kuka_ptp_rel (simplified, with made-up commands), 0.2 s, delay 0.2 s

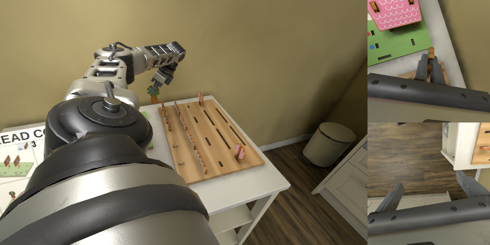R joints 115 5 -89 81 114 -97 77, 401 46 347, 0 0 -100, 0 100 0, 110. L joints 64 83 -71 53 61 -95 -69, 248 750 160, -43 34 -84, 62 78 0, 8. Torso joints 406. Base. Head 64 39. Camera 78 77 520, 34 70 -63, 90 -44 0

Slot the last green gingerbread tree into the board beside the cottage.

R: PTP_REL {A1 -0.02, A2 -0.02, A3 -0.01, A4 -0.06, A5 -0.01, A6 -0.01, A7 -0.05}
L: PTP_REL {A1 -0.22, A2 -1.47, A3 0.57, A4 -5.44, A5 1.00, A6 -2.07, A7 3.86}
L: GRIP(0.0)
